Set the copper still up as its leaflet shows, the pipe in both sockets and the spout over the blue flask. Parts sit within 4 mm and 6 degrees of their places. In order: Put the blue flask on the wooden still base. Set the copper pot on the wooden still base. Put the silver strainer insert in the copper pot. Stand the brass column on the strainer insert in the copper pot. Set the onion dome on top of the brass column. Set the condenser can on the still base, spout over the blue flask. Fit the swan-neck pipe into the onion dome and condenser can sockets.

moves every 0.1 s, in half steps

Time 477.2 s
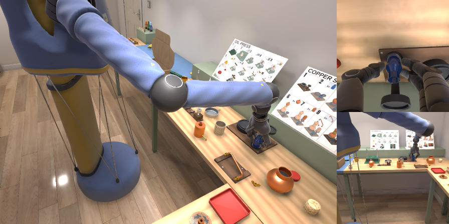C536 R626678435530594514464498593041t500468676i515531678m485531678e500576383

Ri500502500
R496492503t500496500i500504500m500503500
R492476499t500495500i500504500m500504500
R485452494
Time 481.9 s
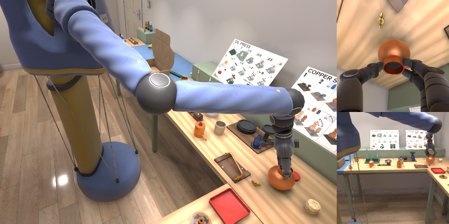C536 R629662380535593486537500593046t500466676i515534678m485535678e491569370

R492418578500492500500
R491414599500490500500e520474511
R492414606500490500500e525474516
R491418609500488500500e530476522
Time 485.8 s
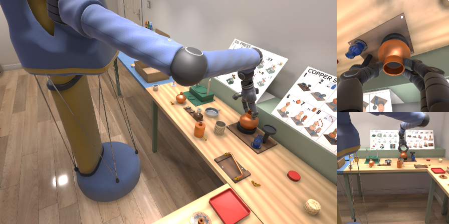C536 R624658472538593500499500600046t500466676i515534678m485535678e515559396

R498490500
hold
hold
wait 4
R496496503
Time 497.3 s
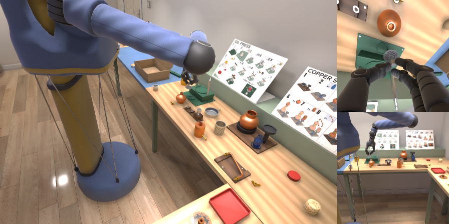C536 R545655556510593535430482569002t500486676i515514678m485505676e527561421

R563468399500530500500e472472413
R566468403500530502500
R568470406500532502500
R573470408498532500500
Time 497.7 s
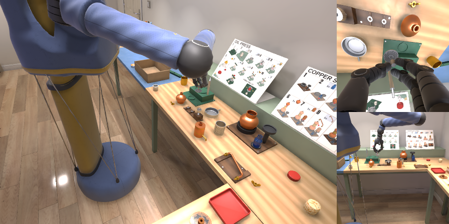C536 R559649534517593532448481583002t500486676i515514678m485505676e520556404

R575472409498532500500
R577474411500532500500e474478447
R580476413500532500500
R584476416500532500500
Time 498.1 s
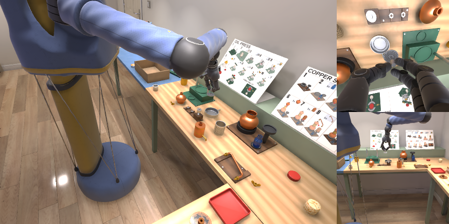C536 R576644514523593528468480593002t500486676i515514678m485505676e515551393

R587478420498532500500
R591480419498530500500
R593480423500528500500e494484487
R594482425500528498500e496482490
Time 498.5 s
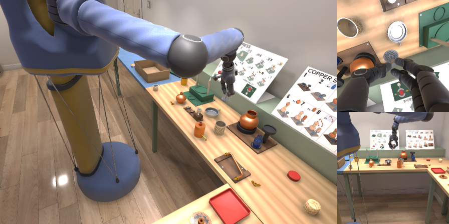C536 R596641497527594523489480597002t500486676i515514678m485505676e512548389

R592482425500528498500
R594482425498526500500
R594484425498524500500
R592488429500522498500
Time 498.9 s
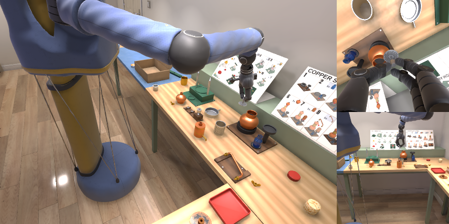C536 R616638480530594517507480598002t500486676i515514678m485505676e513545389

R575504438500518498500
R556518455498514498500
R529528477498508498500
R508526497e506512511
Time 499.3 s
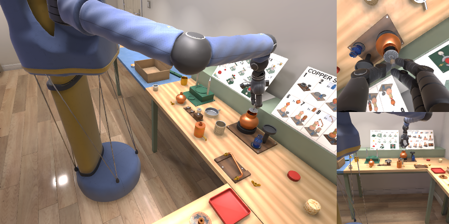C536 R626643471531594514516480597002t500486676i515514678m485505676e515547392

R496516503
hold
hold
Rt500504498i500491496
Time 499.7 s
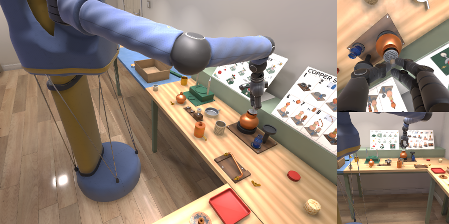C536 R626644471532594514515480597002t500486676i515514678m485505676e514547392

hold
hold
hold
R497494505
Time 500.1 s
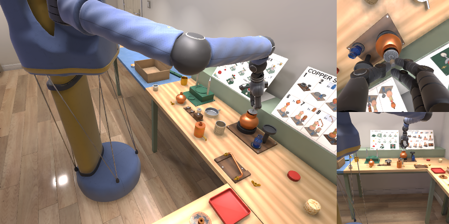C536 R626644471532594514515480597002t500485676i515514678m485505676e515547392

hold
hold
hold
R498498502
R497500505500500498500
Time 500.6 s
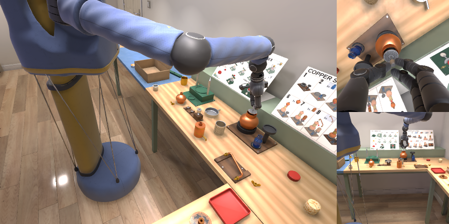C536 R626644471532594514515480597002t500485676i515514678m485505676e515547392

R497504507
R497506505500500498500
R496508503
R496508501
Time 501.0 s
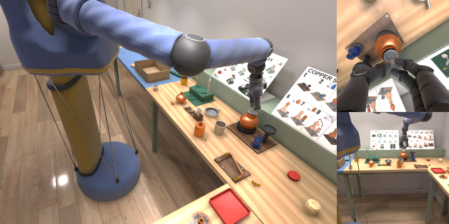C536 R626646472533593514515480597002t500485676i515514678m485505676e514548392

R498508502
R498508502
R496508503
R496506503
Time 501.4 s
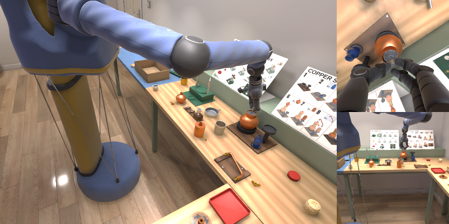C536 R626649472533593514515480597002t500485676i515514678m485505676e514550392

R498506502
R498506502
R498508502
R498506502
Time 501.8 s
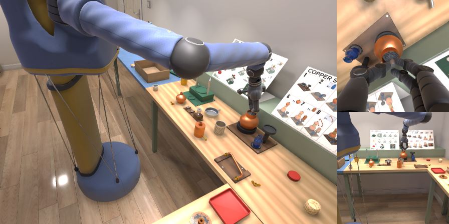C536 R626651472533593514515480597002t500485676i515514678m485505676e514551392

R498506500
R498506500
R498506502
R496502503
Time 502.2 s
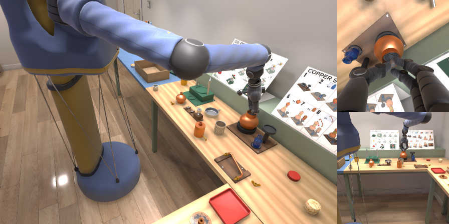C536 R626652472533593514515480597002t500485676i515513677m485505676e514552393

R498496502
R498496502
hold
hold
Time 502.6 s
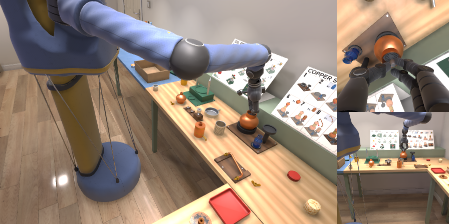C536 R626652472533593514515480597002t500485676i515513677m485505676e514552392

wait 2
Rt500503499i500496499
Rt500501500i500499500
Rt500499500i500501500m500502500
Rt500497500i500503500m500503500
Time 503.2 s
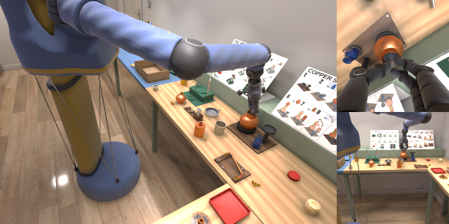C536 R626652472533593514515480597004t500484676i515515678m485506676e514552392

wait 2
Ri500500499m500502501
Ri500501500m500507501
R492488501t500493501i500507501m500515502
R484472500t500484501i500516501m500523502
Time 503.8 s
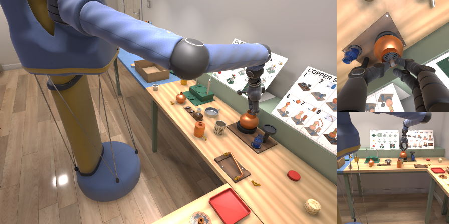C536 R626652472533593514515480597012t500481676i515518678m485513677e514552392

R463460508500498500500t500477500i500523500m500527501
R431458525500490498500t500476500i500524500m500526501
R404462543498484498500m500518500
R391468555498482498500e482492473
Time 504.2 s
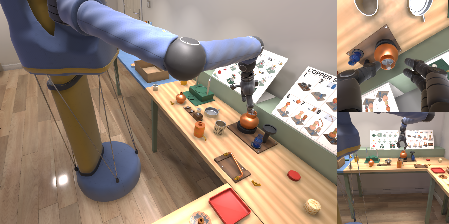C536 R613644476533593515509481598065t500455677i515542678m485542678e510549385

R393474567498480498500i500504500e489490483
R397482577496476499500e497496494
R398488585496474501500e505504507
R400492588498474500500e511504517
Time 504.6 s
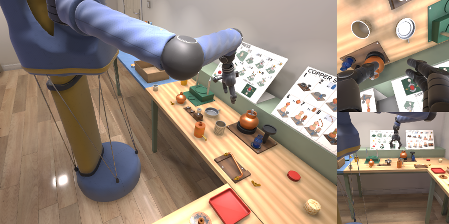C536 R592640491533593518493483598071t500452677i515546678m485546678e509547384

R403494590498472498500e513504520
R405496592496470499500e518508526
R410498595496470499500e524510537
R414502598496470499500e530508548
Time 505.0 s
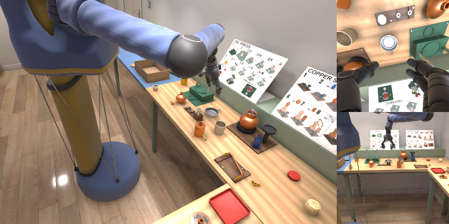C536 R573639511531593522473486595072t500452677i515546678m485546678e513548390

R419504602496470499500e533510554
R424506607497470496500e534514564
R428508608497470496500e536514575
R434512609495470497500e539512581
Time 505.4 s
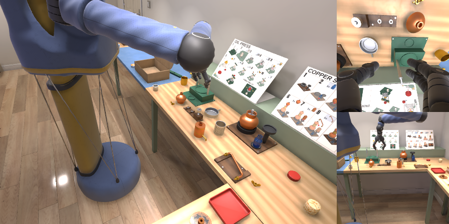C536 R559641530528592526455489589072t500452677i515546678m485546678e521550404

R439514613495468497500
R443516616496470499500
R447518615498472498500
R452522619497472496500e526522603
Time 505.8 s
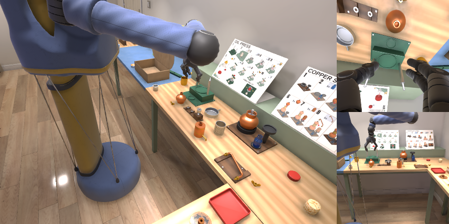C536 R545645557524593529435493575072t500452677i515546678m485546678e530553425

R456524618497472496500e523518606
R458524620497474496500e519520608
R462530617497476496500e513526607
R467536616497478496500e507528608
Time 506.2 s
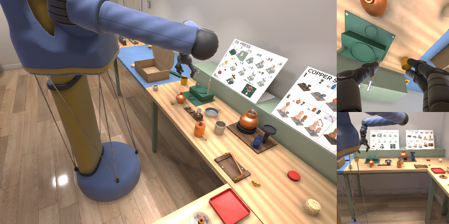C536 R537651582520593530421497562072t500452677i515546678m485546678e534557449

R479542613497480496500e502528603
R495550600500482498500
R506548578500486498500
R508538551
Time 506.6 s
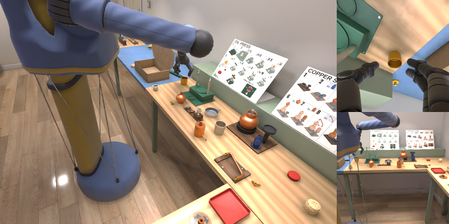C536 R536661603517593531414499550072t500452677i515546678m485546678e534563469

R506522527
R502508510
hold
hold
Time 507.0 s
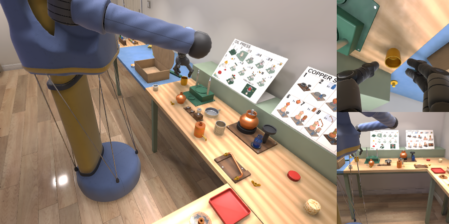C536 R537664607517593532413499550072t500452677i515546678m485546678e534565473

hold
hold
hold
R500500500
hold
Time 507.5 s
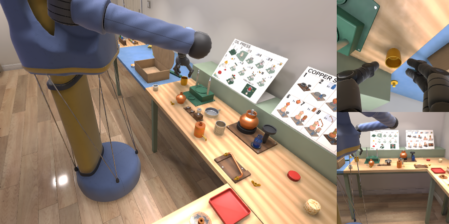C536 R537664606517593532413499550072t500452677i515546678m485546678e534565472

hold
hold
R501518506
R504538512500498500500t500503500i500497500m500497500
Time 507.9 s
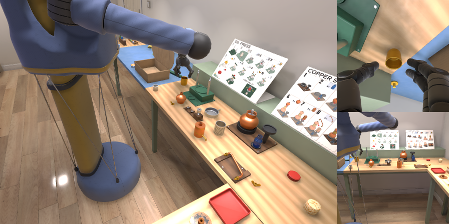C536 R537667607517593532413499550072t500452677i515546678m485546678e534566472

R506550515t500505500m500496500
R507548517t500503500i500497500m500497500
R506538515t500503500i500497500m500498500
R502526512500500498500t500509499i500492499m500493499
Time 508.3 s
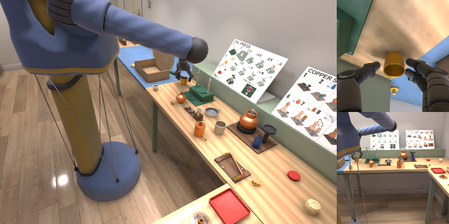C536 R539676610517593532413499549064t500456677i515543678m485543678e532572475

R501512506t500503500i500498500m500498500
Rt500510498i500493499m500492499
Rt500497500i500501500m500501500
Rt500503500i500496500m500497500
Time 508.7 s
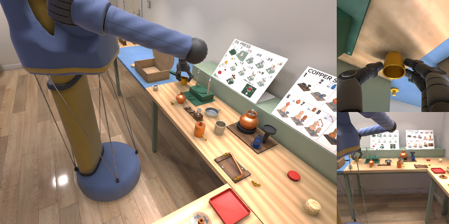C536 R539677610517593532413499549054t500462676i515538678m485538678e531573476

Rt500503501i500496500m500501500
Rt500504501
Rt500504500i500496500
Ri500498500m500497500
Rt500509498i500492499m500492499
Rt500516495i500487497m500487497
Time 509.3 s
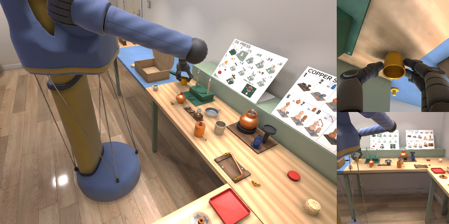C536 R539677610517593532413499549050t500465677i515536678m485538678e531573476

Rt500517495i500486497m500487498
Rt500518495i500485497m500486498
hold
Rm500486497
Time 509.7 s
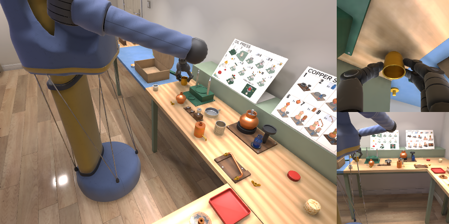C536 R539677610517593532413499549047t500466676i515535678m485536678e531573476

hold
hold
R500474500e506480501
R504446497500502500500
R513412490500506500500
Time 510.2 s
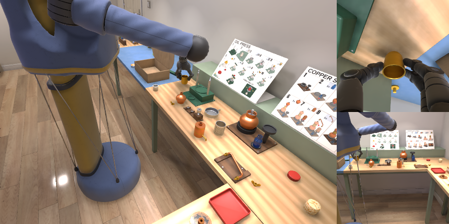C536 R540672610518593532413499550046t500466676i515534678m485536678e533569475

R520390483498508500500
R525374480500510500500
R525372478500512500500e517420479
R530376469498512500500
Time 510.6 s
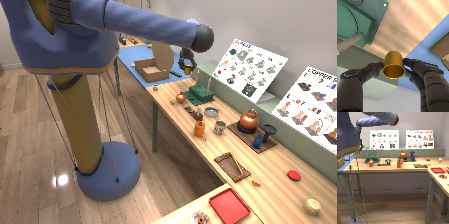C536 R545648605520593531417499556046t500466676i515534678m485536678e536555471

R532380459498514500500
R539396437498514500500
R542412419500514500500
R547436402500516502500
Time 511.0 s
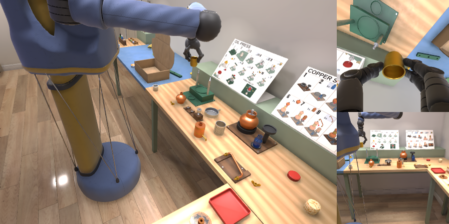C536 R553627592523593529423499564046t500466676i515534678m485536678e538542460

R548456389498516502500e495460400
R547476383498516500500
R546490381498518500500
R547500383500518500500e481420402
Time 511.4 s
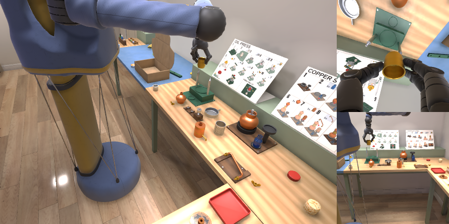C536 R563621567525593526431499573046t500466676i515534678m485536678e535536438

R551502387500518500500e477416406
R555498386500516500500
R555508386498516502500
R564500389498518500500
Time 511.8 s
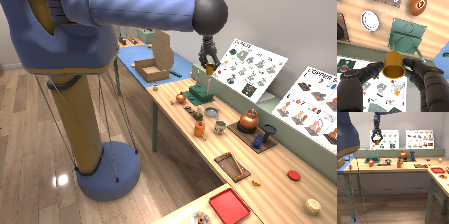C536 R574622543528593522441498580046t500466676i515534678m485536678e529526418

R564504393498518500500e470502426
R567502395500516500500e471502432
R569500396500516498500e472506438
R571502398500516498500e473508443
